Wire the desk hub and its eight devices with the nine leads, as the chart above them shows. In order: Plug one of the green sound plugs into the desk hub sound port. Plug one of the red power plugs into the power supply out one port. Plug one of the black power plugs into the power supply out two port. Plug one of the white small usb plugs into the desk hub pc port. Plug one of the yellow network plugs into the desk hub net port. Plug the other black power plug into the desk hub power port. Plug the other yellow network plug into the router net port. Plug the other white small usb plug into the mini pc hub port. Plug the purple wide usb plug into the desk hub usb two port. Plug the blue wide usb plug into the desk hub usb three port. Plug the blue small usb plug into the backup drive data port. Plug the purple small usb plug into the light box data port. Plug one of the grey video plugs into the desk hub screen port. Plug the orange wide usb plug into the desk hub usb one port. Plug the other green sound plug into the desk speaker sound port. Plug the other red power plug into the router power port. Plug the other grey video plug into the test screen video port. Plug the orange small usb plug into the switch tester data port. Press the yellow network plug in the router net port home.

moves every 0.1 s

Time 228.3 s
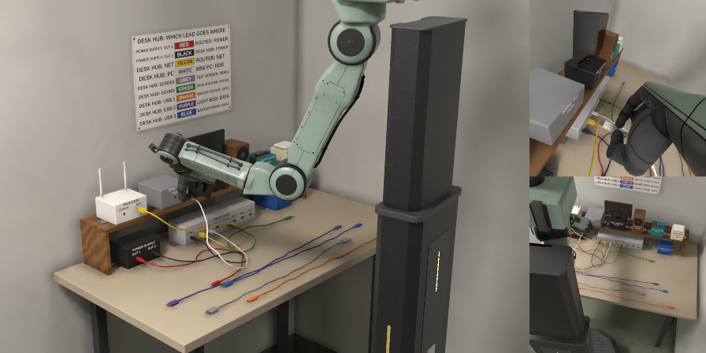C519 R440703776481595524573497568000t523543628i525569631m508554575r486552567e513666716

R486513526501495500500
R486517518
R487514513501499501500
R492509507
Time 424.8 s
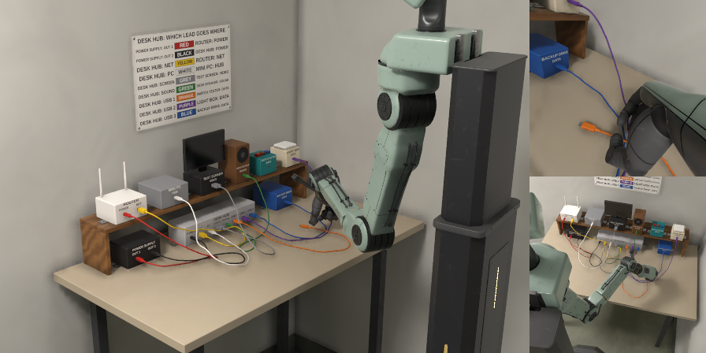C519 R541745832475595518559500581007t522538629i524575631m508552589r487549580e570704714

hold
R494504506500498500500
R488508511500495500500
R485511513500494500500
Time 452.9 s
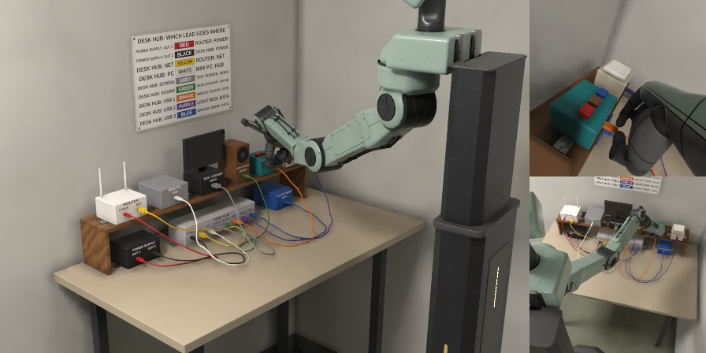C519 R504707869483597516562497578001t519543628i524572631m508554576r486552567e539662759

R513485491t501495500i500503499m500499502r500499502
R512487492m500499507r500497507
R506492495t502497500i500502500m500498509r500497508
Rm500499508r500498508
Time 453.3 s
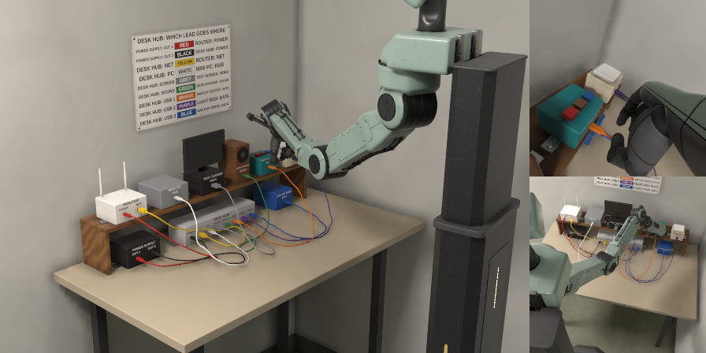C519 R508702866483597516562498578005t521539628i524575630m508552584r486549574e542667756

Ri499500500m500500506r500499506
Rm500501504
R502499499t501498500i500502500m500501503r500500502
R508495492t501495500i500505500r500500501
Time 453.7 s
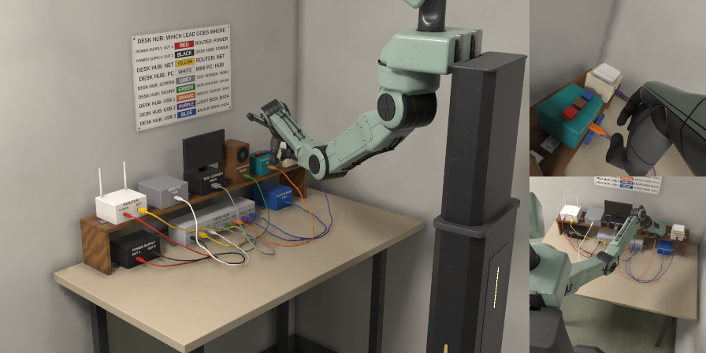C519 R509702866483597516562498578007t522537628i524576631m508552589r486549579e542667756

R514493482t501491502i499508500
R516497471t500489502i498510500
R515503463t499489502i498510500
R512509458t498490505i498510505
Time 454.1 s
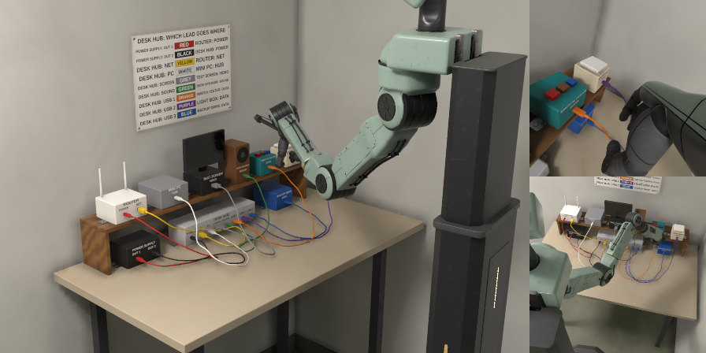C519 R515701855483597517562497578024t522526630i522586631m508553589r486548579e546678748

R509512457t497490510i497510510
R507514457t497490514i498511515
R508514457t499493512i499503511
R508514457i500503507
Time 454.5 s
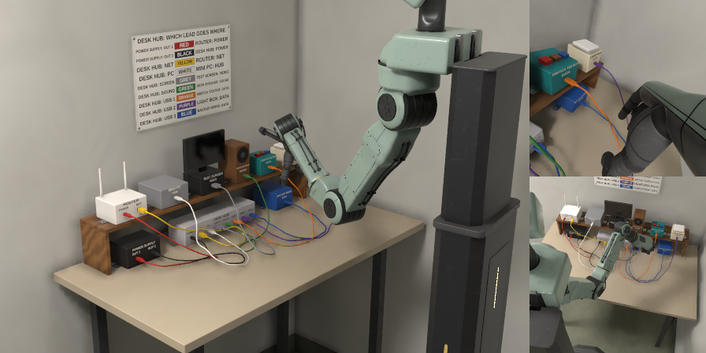C519 R519706834483597517562497578044t519513646i519599647m508553589r486548579e551691734

R508514456498499499500t501500502
R508514457i500502501
R507513459t500498500
R506511465
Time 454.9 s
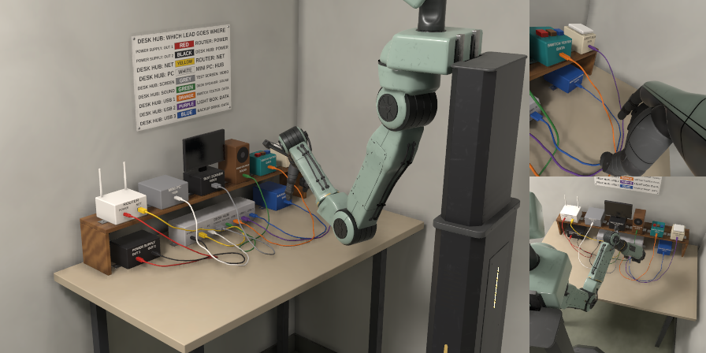C519 R523712815484597516561497579045t520512647i519601649m508553589r486548579e557700719

R505508474
R503505486
hold
hold
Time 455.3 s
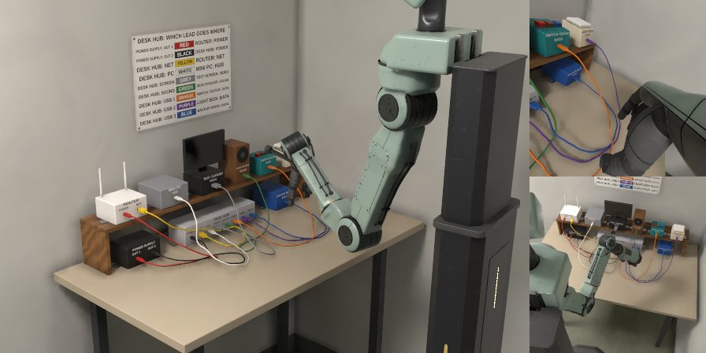C519 R524714810484597516561498579046t520511647i519601649m508553589r486548579e560703713

hold
R493498497499495499500t500501499i500498497
R487496494498490498500t500504494i500495491
R482494492498486497500t501508486i501492486
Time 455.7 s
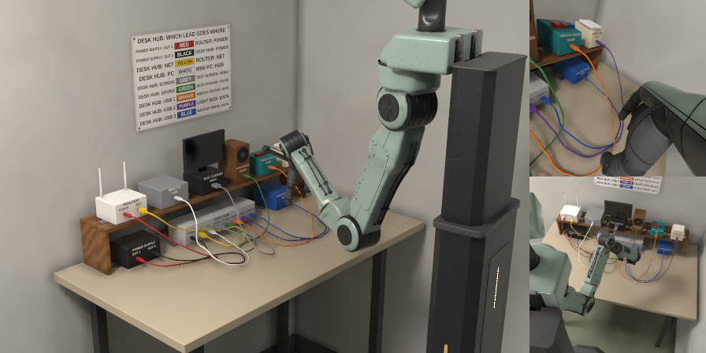C519 R520713808484598512553498585040t520514644i520596642m508553589r486548579e559703714

R479494491498483496500t502510483i502492485
R478493490498482496500t502510488i502491491
R478493490499483496500t502510494i502491496
R477493490499483496500t500511499i501490500
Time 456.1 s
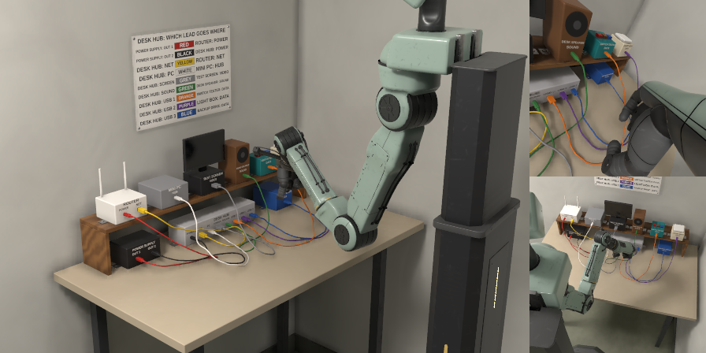C519 R510710803489599506528497596021t522528629i523584630m508553589r486548579e557702713

R478494491499483496500t500507500i501493500
R478494491499483496500i501495500
R477494490500483496500t500504500i500496500
R477494490500482496500t500498499i500498499
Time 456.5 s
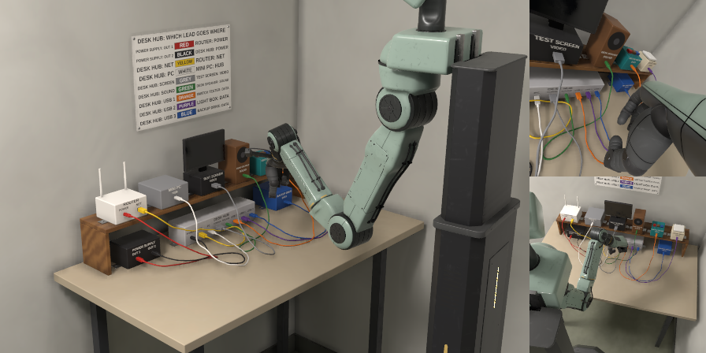C519 R500707799495600504502496600011t522535629i523577631m508553589r486548579e554701714

R477494491500482495500t501505497i502490496m500500497r500500498
R478495491500483496500t500499500i500499500m499500500r500500501
R478495490501483496500t500503501m500500501r500500501
R477495490501483496500t500503499i500499500m500500501r500500501
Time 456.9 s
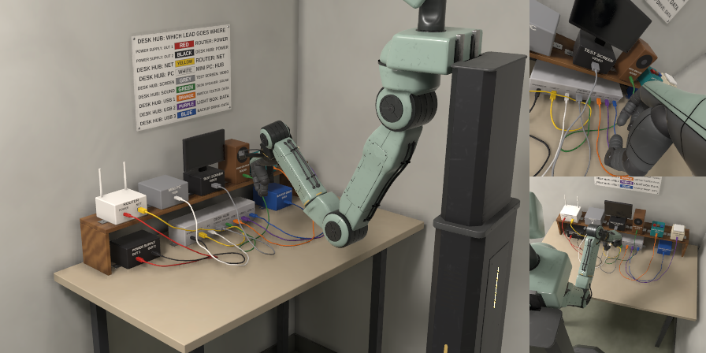C519 R491705795502600504475496597009t522536629i524575630m508553589r486548580e550700715

R477495491501483496500t501511495i502490495m500500496r500500496
R477496491502483496500t500501500i500502500m500500501r501500500
R477496491502483497500t500497502i499505502m500500502r500500501
R477496490502483497500
